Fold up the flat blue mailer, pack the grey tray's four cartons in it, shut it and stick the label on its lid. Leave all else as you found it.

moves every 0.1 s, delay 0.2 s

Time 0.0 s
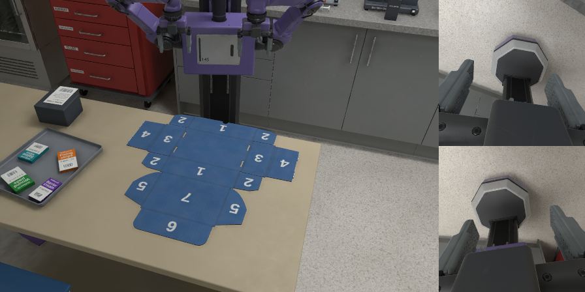C540 R462672599500600500400500504094e403639654 L536667581500600500400500504094e593637638

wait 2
R499501498499499501500
R498503494497499502500
R497505490494498504500
R495507486491497506500
R494508482488495508500
R493508478486494510500
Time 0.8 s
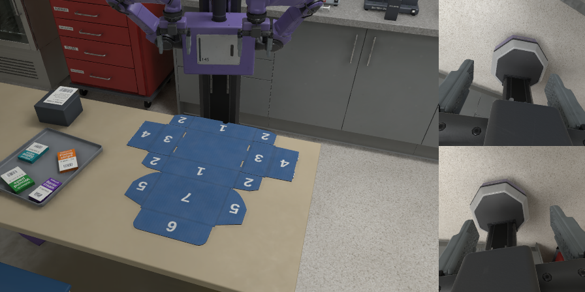C540 R462673596497600495400497503094e404639654 L536667581500600500400500504094e593637638

R492508474484492511500e503496503
R492507470482491513500e504496504
R493505467479488514500e504496504
R495503465477485516500e504496503
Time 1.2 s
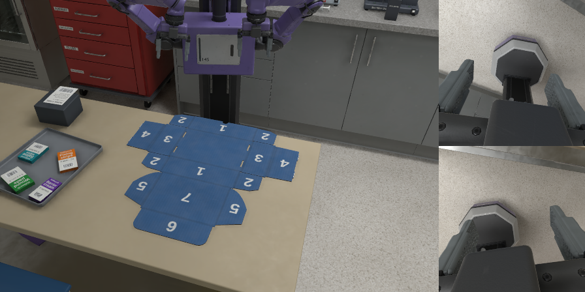C540 R459676588486596477401484496094e405638655 L536667581500600500400500504094e593637638

R499499463476482518500e504496503
R504496463475479519500e504495503
R511494464475476520500e505496504
R519491467474473520500e504495505
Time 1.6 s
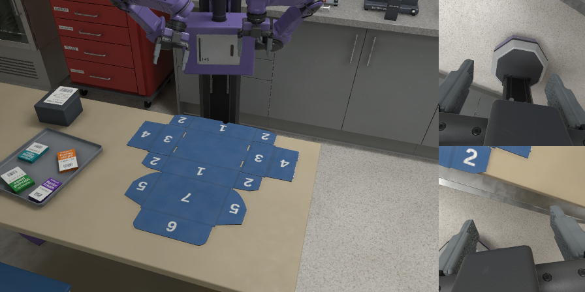C540 R457677575474582448409462485094e406636656 L536667581500600500400500504094e593637638

R527490471475470520500e504496504
R535488476476468518500e502496504
R541488480478467514500e501498504
R545487485479467508500e499500503
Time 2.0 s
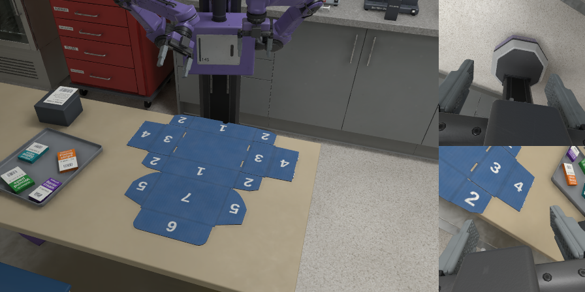C540 R464674563480555419429435474094e408635657 L536667581500600500400500504094e593637638

R547487489482468502500e497501502
R548485494485469497500e496502501
R548483498489469492500e495503500
R546480503493469488500e494503501
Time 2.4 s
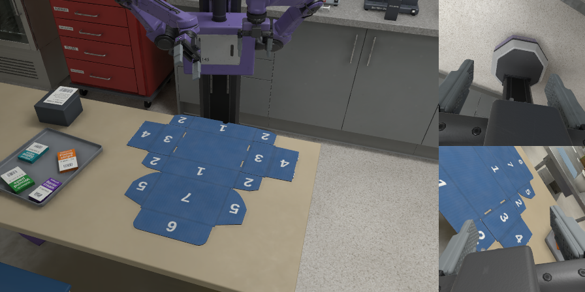C540 R482669557516530406449421466094e408634658 L536667581500600500400500504094e593637638

R543476508498470484500e494503502
R538473514503471481500e494503503
R534471519508472480500e494503503
R530471524514473480500
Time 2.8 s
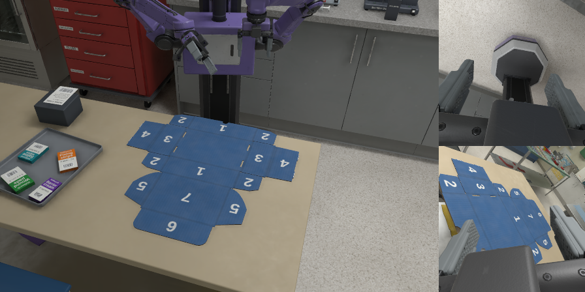C540 R497662559549520415451426454094e407635659 L536667581500600500400500504094e593637638

R526473529519474482500e495502502
R521476533523477484500e496502502
R517479536527479488500e497501503
R512483537530482491500e498501503
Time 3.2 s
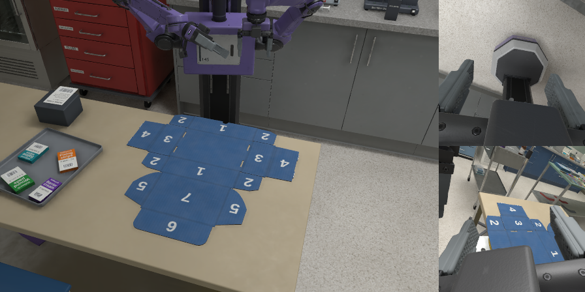C540 R508653568577518439455448428094e405635660 L536667581500600500400500504094e593637638

R507486538532485495500e498500502
R502490537532488499500e498500502
R496493536533491503500e498500503
R490496533533494507500e499500503
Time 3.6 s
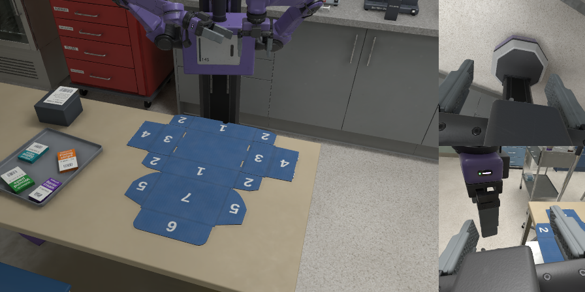C540 R512647581590527465469483406094e405635661 L536667581500600500400500504094e593637638

R485498531533498510500e500500503
R480501527532501514500e500500502
R475503524530505516500e500500502
R470504520528509518500e500499502
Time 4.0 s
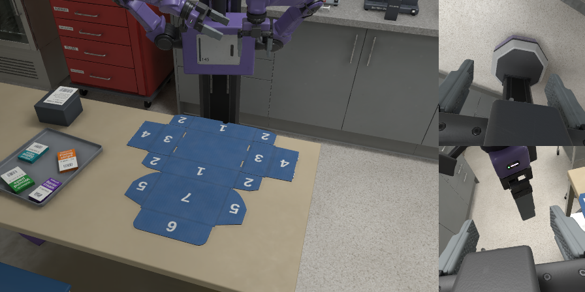C540 R508646593588545485475519405094e404635663 L536667581500600500400500504094e593637638

R466504517526512520500e500499503
R463504513524516521500e500499502
R460503510521519521500e500499502
R458502506519522521500e500499503
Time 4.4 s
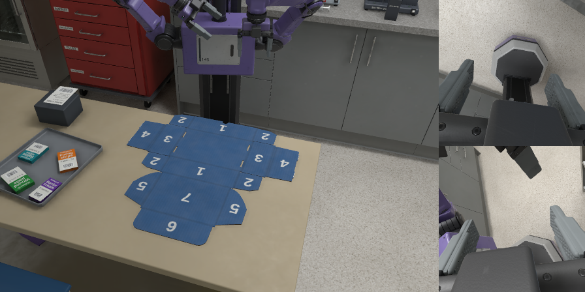C540 R495648600572569496454544423094e404635664 L536667581500600500400500504094e593637638

R456499504516524521500e501499503
R454498501513526521500e501499502
R454496499510527520500e500499502
R454494498507528519500e500499502
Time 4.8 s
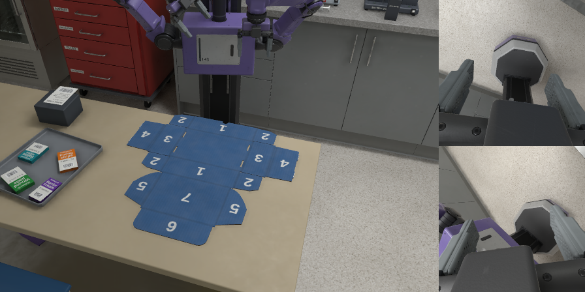C540 R482649602553584495428543446094e404635665 L536667581500600500400500504094e593637638

R454492497505528518500e500499502
R455490496503528516500e501499502
R457489495501528515500e501499502
R459487495499528514500e501499502
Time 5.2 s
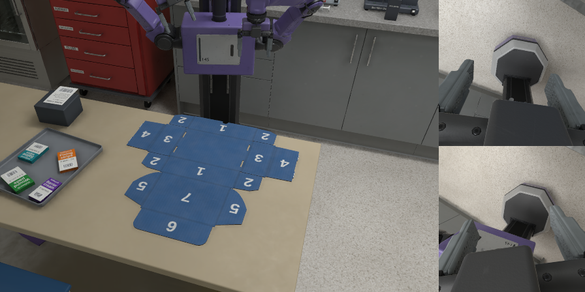C540 R465647601530595489406527478094e403635666 L536667581500600500400500504094e593637638

R461486496497527513500e500499502
R463485496496525511500e500500502
R465485496495523509500e500500503
R468486496494521508500e500500502
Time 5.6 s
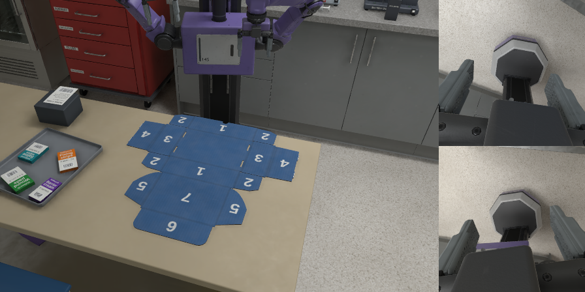C540 R449642599506598480402509515094e403635666 L536667581500600500400500504094e593637638

R471486497494520508500e500499502
R474487498494518507500e500500501
R477488498495516506500e500499501
R481490498495513504500e500500501
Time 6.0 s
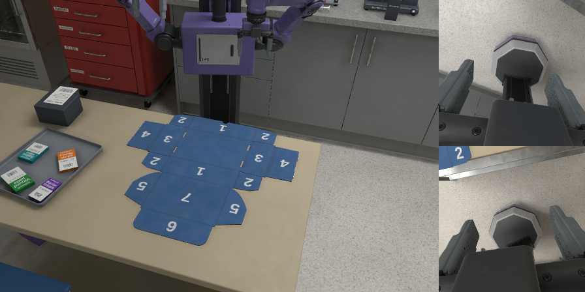C540 R438637598491596473408502539094e403635667 L536667581500600500400500504094e593637638

R484491498496511503500e500500501
R487493499496508503500e500500501
R490494500497506503500e500500501
R494496500498504502500
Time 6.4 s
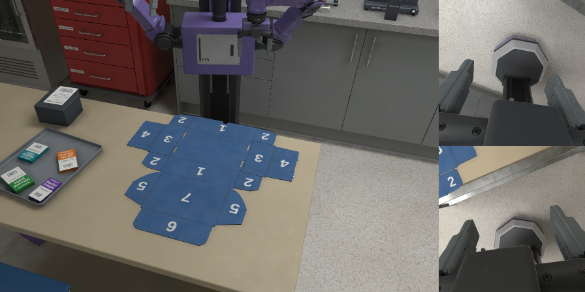C540 R431634598482594470415500552094e403635667 L536667581500600500400500504094e593637638

hold
hold
hold
R500499500 L500499500
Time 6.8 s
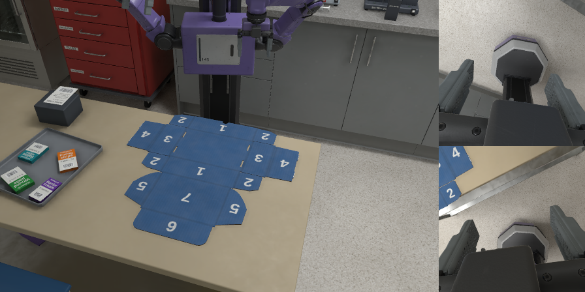C540 R430633598480593469417500555094e403635668 L536667581500600500400500504094e593637638

R500494500e500494500 L500494500e500494500
R500485500e499486500 L500485500e500485500
R500477500e499478500 L500477500e500477500
R500474501e499475500 L500474501e500474500
R500477501e499477500 L500477501e501476500
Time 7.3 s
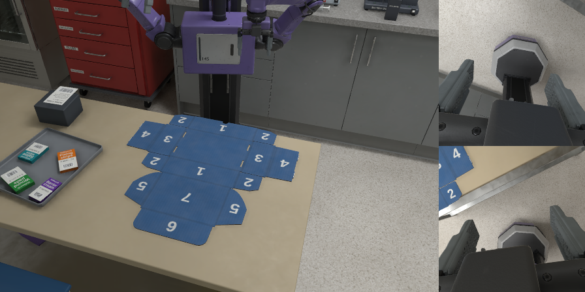C540 R430629597480593469416500555094e404630668 L536664581500600500400500504094e592633638

R500485500e499484500 L500485500e501484500
hold
hold
hold
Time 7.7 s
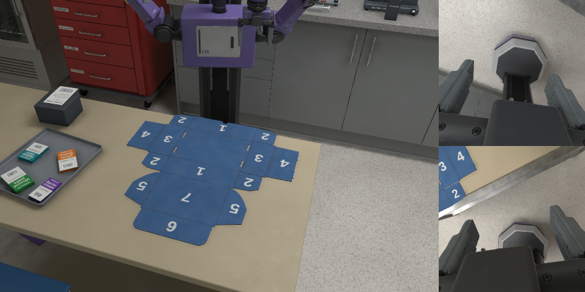C540 R430622598480593469416500555094e403624668 L536657582500600500400500504094e593626638

hold
hold
B504500503
B515500513
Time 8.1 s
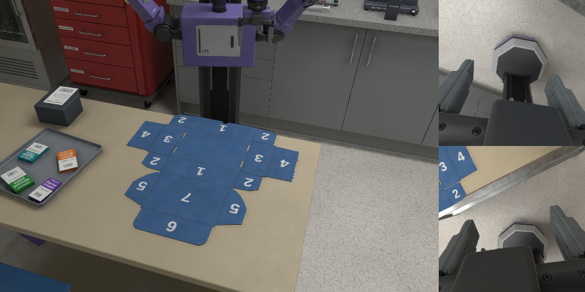C540 R430622598480593469416500555094e403624668 L536657581500600500400500504094e593626638

B531501528
L502502496 B546502541
R503502492 B555502548
B558502548
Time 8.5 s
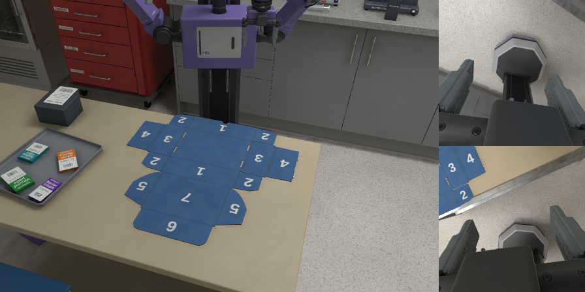C540 R438622578483593467412500548094e405624650 L546656571500600500400500496094e596626634

B554502546
B543502538
B528501525
B512500508
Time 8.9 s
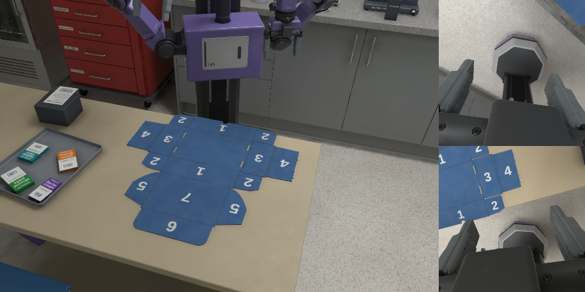C540 R453622551486593466407500537094e413624615 L560657556500600500401500484094e604626624

R497498506 L497497504 B504500492
B505500476
R497500502 B511500460
L499502496 B515500447
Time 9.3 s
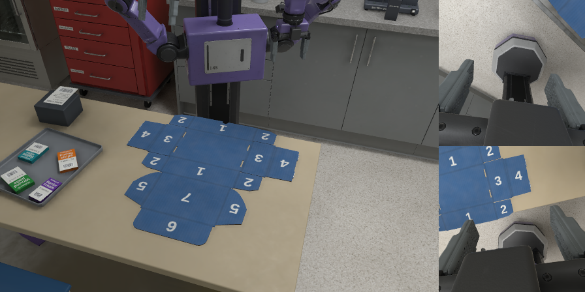C540 R451621550485593466408500539094e413624612 L558656552500600499401500487094e604626619

R499502496 B518499436
R498500500500501500500 B520499428
L498499502 B521499425
B521499425
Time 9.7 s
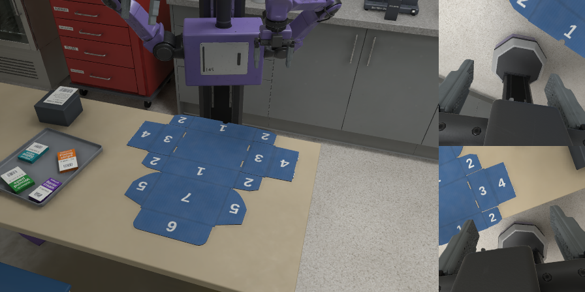C540 R431622554479593470417500556094e407624622 L538656536500600500400500505094e596626596

B520499427
B519499433
B516499444
B512500457
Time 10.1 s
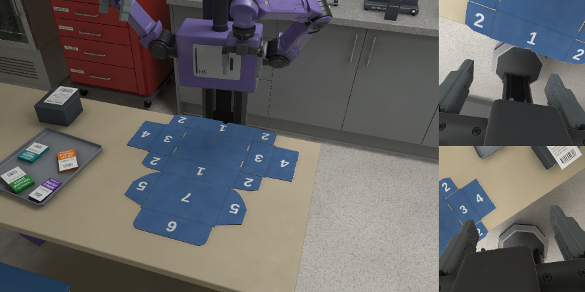C540 R414622562474593474429500570094e402624636 L516657525500600500403500523094e582626571

R502499501 L501499501 B507500473
L502499501 B503500489
R503499500500499500500 L503499501
hold
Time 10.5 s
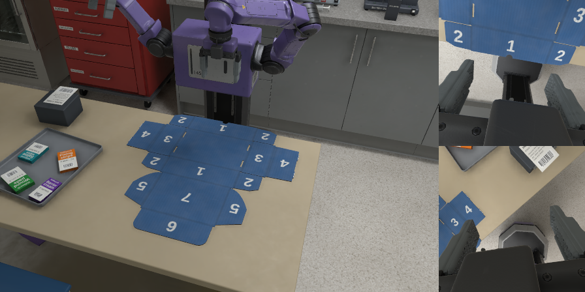C540 R406622567472593476435500576094e401624642 L504657522500600500405500532094e574626561

hold
hold
hold
hold
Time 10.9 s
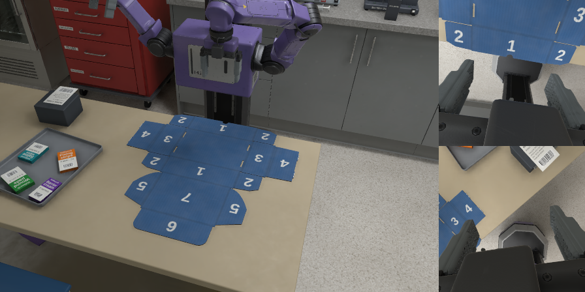C540 R407622567472593476435500576094e401624641 L505656522500600500405500531094e575626562

hold
R501501499
R505506492502498500500
R514516479504494499500e504498484
R525529462507490498500e508497472
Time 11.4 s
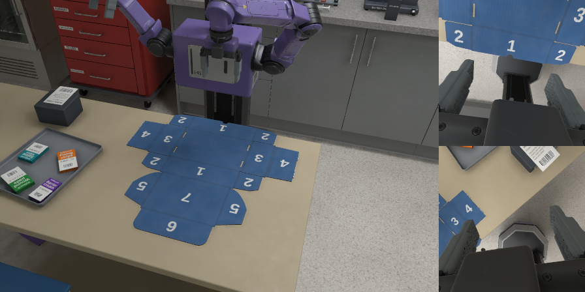C540 R407622566472593476434500575094e401624641 L505656522500600500405500531094e575626562

R536543445509485498500e511499460
R546557432510480497500e513502448
R555571424509475497500e515508441
R561581422506471496500e516515438
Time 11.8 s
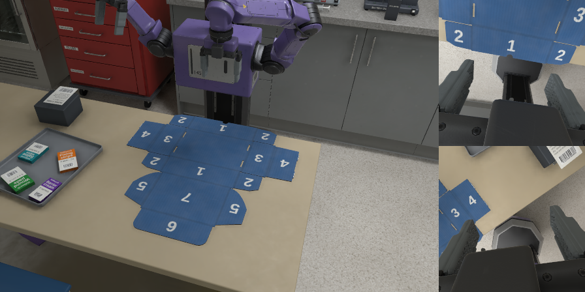C540 R419636549478596482423494563094e404623627 L505656522500600500405500531094e575626562

R565588426504468495500e517522438
R566587434501467495500e516526443
R563581445499469495500e515527450
R555569458497473495500e513525461
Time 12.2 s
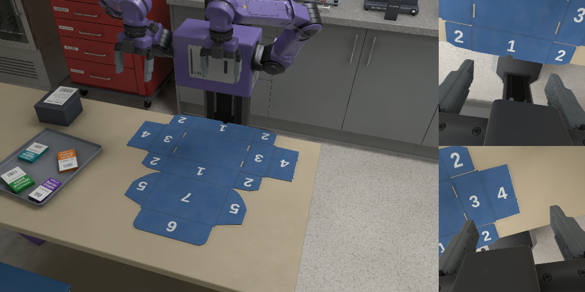C540 R444670519490598483403495525094e411630605 L505656522500600500405500531094e575626562

R543552472497479496500
R527532485498487497500
R513514494
R504503498499498499500
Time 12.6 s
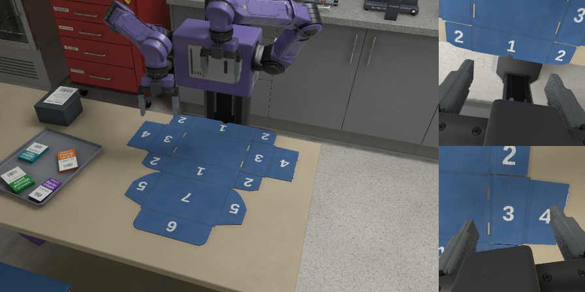C540 R458688510499598480400499502094e415637593 L505657522500600500405500531094e575626562

hold
hold
L502503497
L513515482497499501500
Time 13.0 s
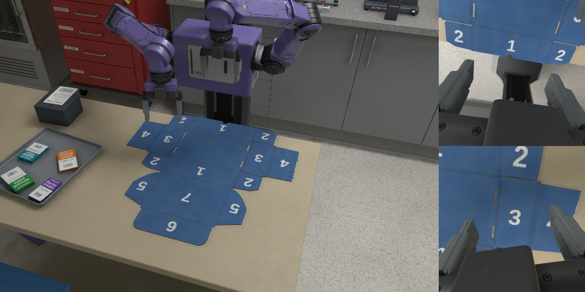C540 R458688509500598479400500501094e415638593 L505656522500600500405500531094e575626562

L526530464494499502477
L536540451493498502500e534529481
L539544447492498502460e533533481
L539543447492498502476e531534484
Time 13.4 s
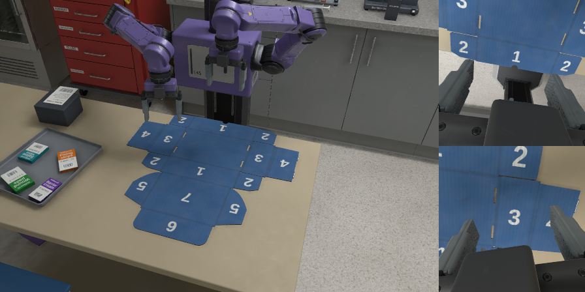C540 R458688510500598479400500501094e415638593 L512665512498600495405500530071e582632558

L538543448491498502469e529534487
L537542448491498502500e526533489
L536541451492498502477e522531491
L525528466
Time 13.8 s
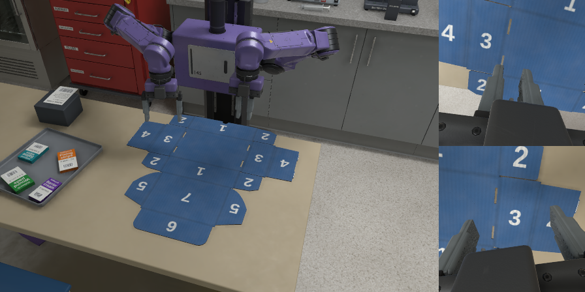C540 R458688509500598479400500501094e415638593 L526681493496599485404500528023e592644552

L513513483497499501500
R499500501
hold
L499499501
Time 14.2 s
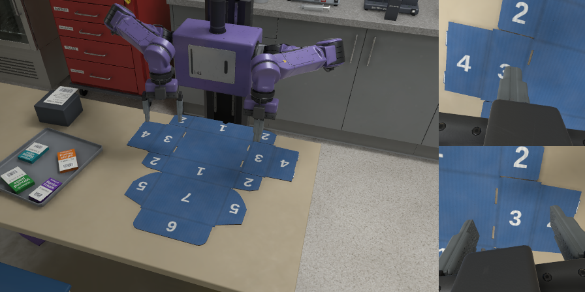C540 R458688509500598479400500501094e415638593 L532688484494598480404500526000e596649551

hold
hold
hold
hold
